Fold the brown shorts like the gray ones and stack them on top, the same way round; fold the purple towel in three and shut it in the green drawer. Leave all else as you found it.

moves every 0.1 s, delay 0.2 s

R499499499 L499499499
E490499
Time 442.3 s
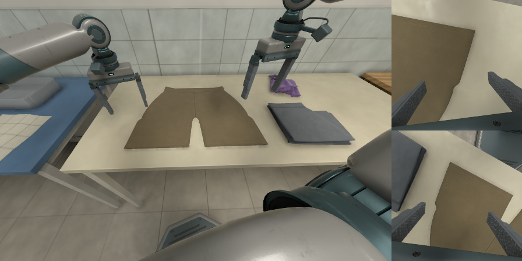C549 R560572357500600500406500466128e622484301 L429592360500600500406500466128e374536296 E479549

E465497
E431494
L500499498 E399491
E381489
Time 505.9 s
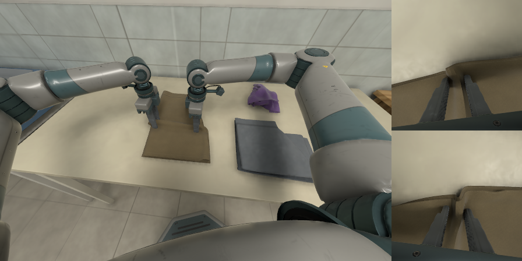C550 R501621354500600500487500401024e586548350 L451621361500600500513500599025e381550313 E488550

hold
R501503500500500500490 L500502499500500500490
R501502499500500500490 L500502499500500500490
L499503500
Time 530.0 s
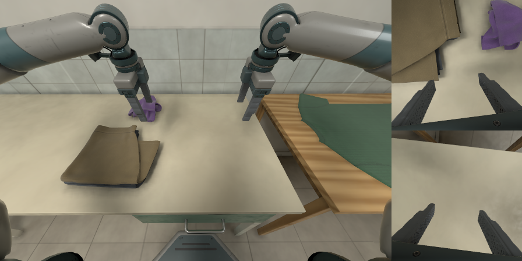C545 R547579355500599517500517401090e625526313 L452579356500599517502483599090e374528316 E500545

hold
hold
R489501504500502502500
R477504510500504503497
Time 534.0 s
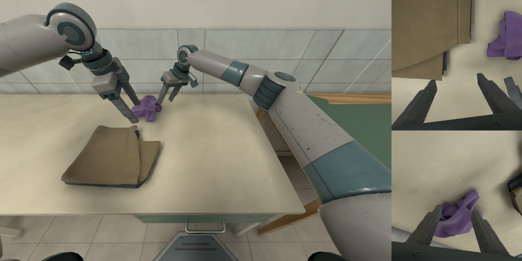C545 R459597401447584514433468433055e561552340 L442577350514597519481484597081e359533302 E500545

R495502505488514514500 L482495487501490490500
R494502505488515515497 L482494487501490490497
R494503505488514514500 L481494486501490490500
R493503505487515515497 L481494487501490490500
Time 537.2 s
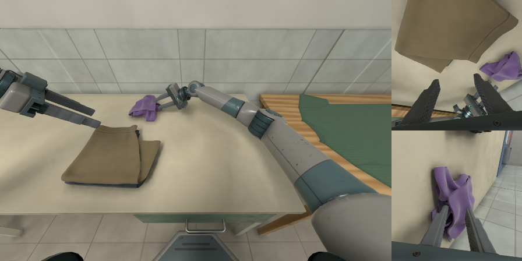C545 R444608411414546524456411512036e564582337 L417571335544582536437500577070e334548252 E500545

R490511503
R487511503
R485509503
R485507503
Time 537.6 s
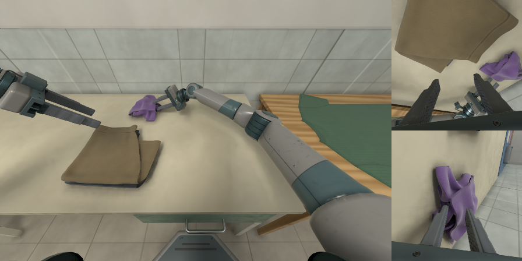C545 R441611412414546524456411513036e560584336 L417571335544582536437500577070e334548252 E500545

R486504502
R490502501
hold
hold
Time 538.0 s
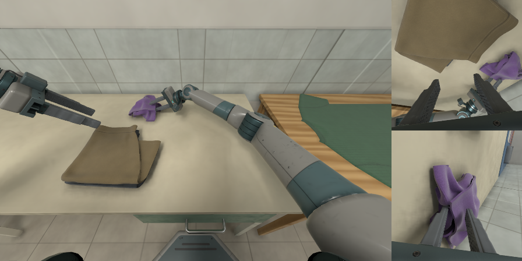C545 R436614413414546524456411513036e554584336 L417571335544582536437500577070e334548252 E500545

hold
hold
R500497499500500500484
R499495500500500500464
R499494500
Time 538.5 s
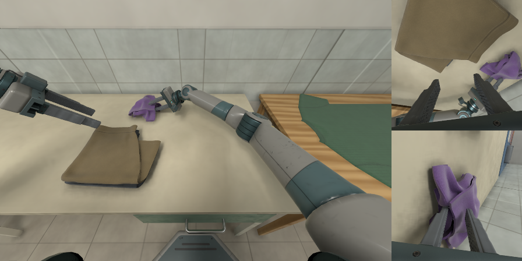C545 R435614413414546524456411513031e553584336 L417571335544582536437500577070e334548252 E500545

R499494499
R499495499
hold
hold
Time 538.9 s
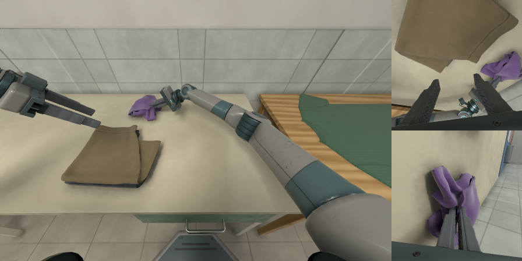C545 R435613413414546524456411513007e553584336 L417571335545582536437500577070e334548252 E500545

hold
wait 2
R502498498
hold
hold
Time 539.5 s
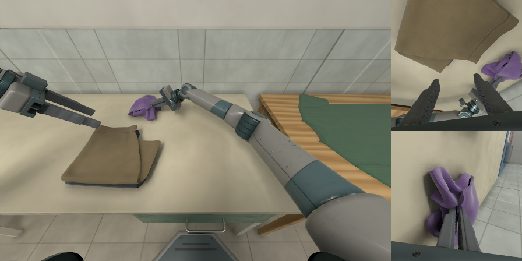C545 R435612413414546524456411513007e552583336 L417571335544582536437500577070e334548252 E500545

hold
hold
R504489498e503492502
R508480497e508486505
R511470496500500499500
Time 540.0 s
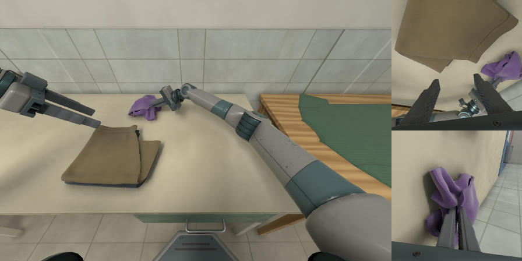C545 R435612413414546524456411513007e553583336 L417571335545582536437500577070e334548252 E500545

R513467495500500498500
R513464494500499498500
R515462494499499498500
R516460494499499498500
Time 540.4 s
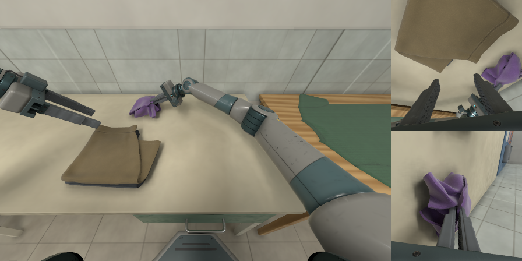C545 R439601412415547524455412513007e558576338 L417571335545582536437500577070e334548252 E500545

R518458493499500497500
R520456492
R521454492500499497500e516469503
R523453492e518469502
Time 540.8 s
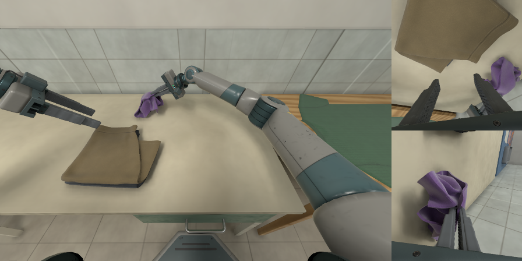C545 R444588410417550524452413513007e564568339 L417571335545582536437500577070e334548252 E500545

R524451491499498498500
R526451490499498498500
R528449489499498498500
R530448488500498498500
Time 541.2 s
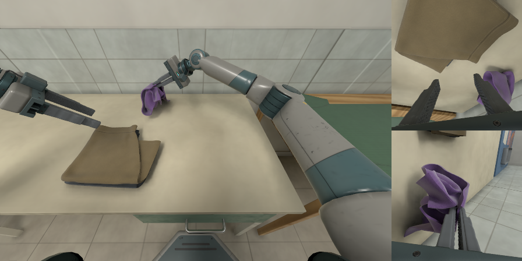C545 R452573408417552522450414513007e571558340 L417571335545582536437500577070e334548252 E500545

R531447488500498498500
R533448487499498497500e519468495
R533447487499498497500e518465494
R535447486499498497500
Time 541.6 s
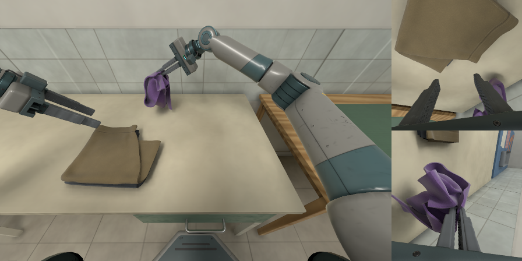C545 R460558405418553521448415513007e578549339 L417571335545582536437500577070e334548252 E500545

R535447485499498497500
R536448484
R536449483500498498500
R537450482500499498500
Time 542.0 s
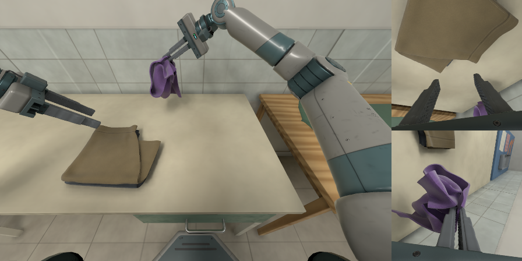C545 R472540400419556519445417513007e584538336 L417571335545582536437500577070e334548252 E500545

R537451481500499498500
R538452481499499498500e517471488
R537453480499499498500
R538454479500499498500
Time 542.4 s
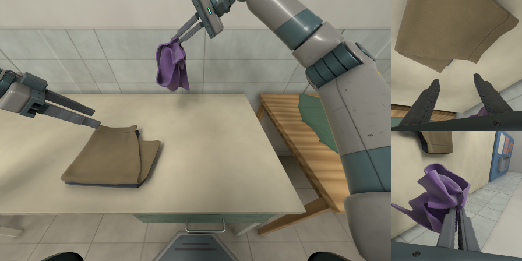C545 R482527395420558518444418512007e591529333 L417571335545582536437500577070e333548252 E500545

R537455478500499498500
R538457477500499498500
R537458477499499498500
R537460476499499498500
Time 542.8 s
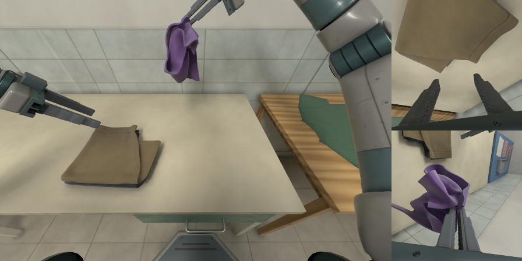C545 R495511388422560517442420512007e597521328 L416571335545582536437500577070e333548252 E500545

R536461476499499498500
R535464476500499498500e513478485
R534465476500499498500
R533467477500499498500
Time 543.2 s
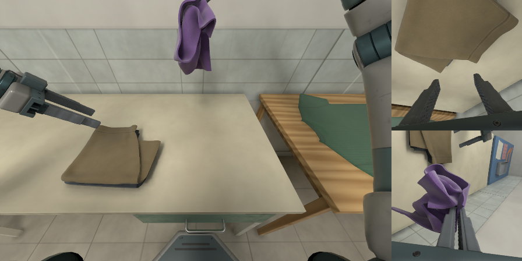C545 R506499380422561516440421512007e601514323 L416571335545582536437500577070e333548252 E500545

R532468477
R531471478500499498500
R530472478
R528475479500499498500
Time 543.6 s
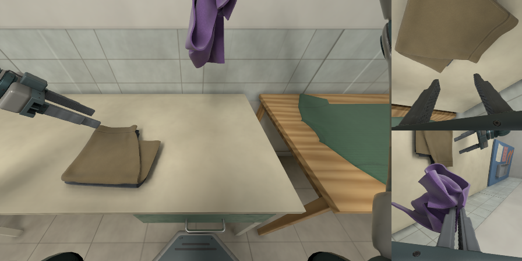C545 R515490374423562515439422512007e605508318 L416571335545582536437500577070e333548252 E500545

R527476480
R525478481
R523480483
R516486488499500499500
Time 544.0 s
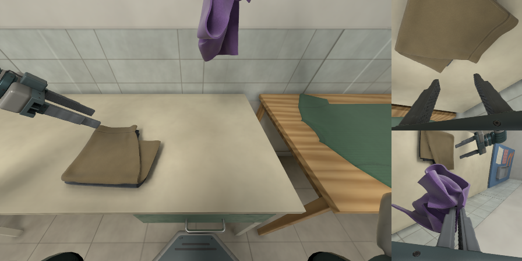C545 R524481367424563515438423511007e608504315 L416571335545582536437500577070e333548252 E500545

R510492493
hold
hold
hold
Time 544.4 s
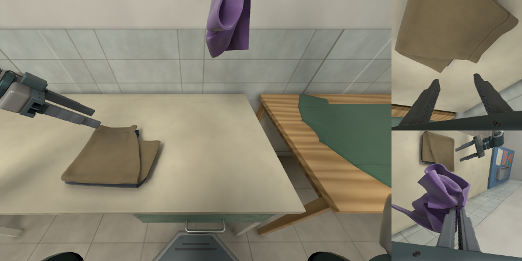C545 R527479365424564514437423512007e609502313 L416571335544582536437500577070e333548252 E500545

hold
hold
R501500498
hold
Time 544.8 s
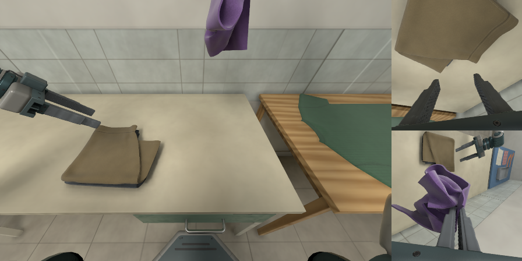C545 R527479365424564514437423512007e609502313 L416571335544582536437500577070e333548252 E500545

hold
hold
hold
E496490
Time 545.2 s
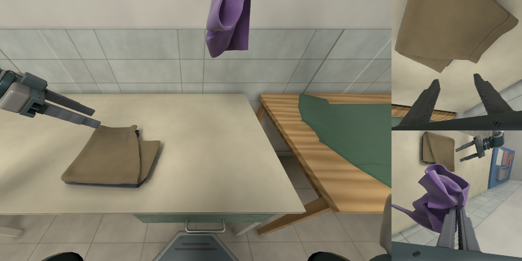C545 R527479365424564514437423512007e609502313 L416571335544582536437500577070e333548252 E500545

E487466
E476439
E469424
E472431
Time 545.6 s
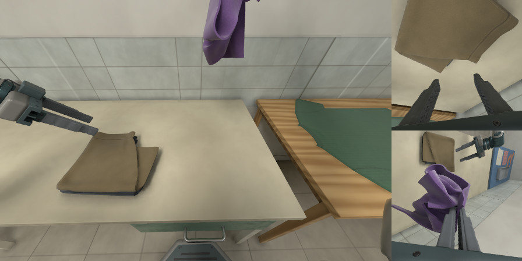C539 R521481365424564511437423510007e605505316 L412573330543582538433500575070e333550244 E498539

hold
hold
hold
hold
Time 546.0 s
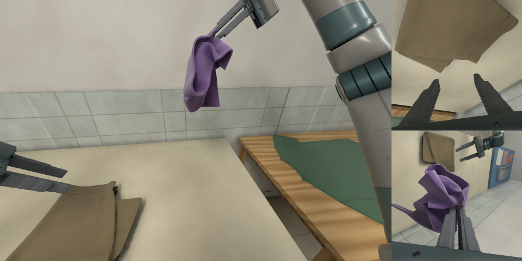C526 R508486366423564504436423504007e597510325 L403579320539582542427500568070e332555227 E492525

hold
hold
hold
hold
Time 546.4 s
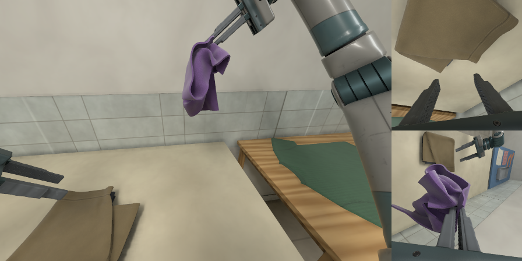C525 R508487366423564504436423503007e596510325 L402579320539582542426500568070e332555226 E492525

hold
hold
hold
hold
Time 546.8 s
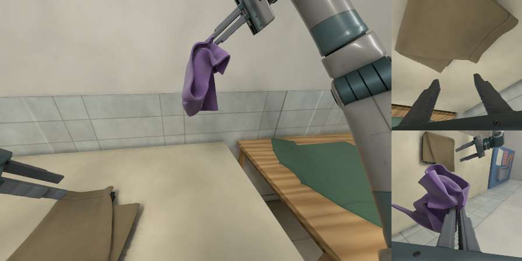C525 R508487366423564504436423503007e596510325 L402579320539582542426500568070e332555226 E492525

hold
hold
hold
hold
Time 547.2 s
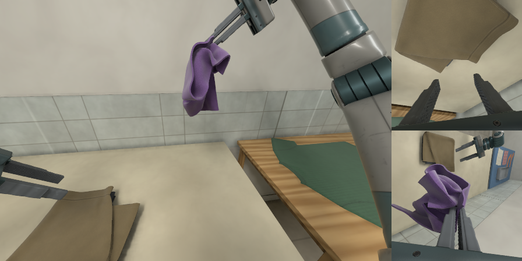C525 R508487366423564504436423503007e596510325 L402579320539582542426500568070e332555227 E492525

hold
hold
hold
hold
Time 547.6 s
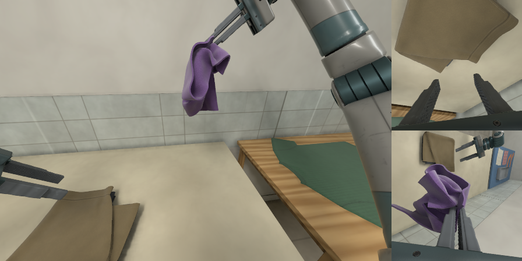C525 R508487366423564504436423503007e596510325 L402579320539582542426500568070e332555227 E492525

R500499502501503500500 L507492505502499499500
R498499505501507500500 L512486512504498498497
R496499507501510500500e505496495 L519479518506496496500
R496499509500513500500 L522476522507495495500
R495499510500514500500 L525474524508495494500
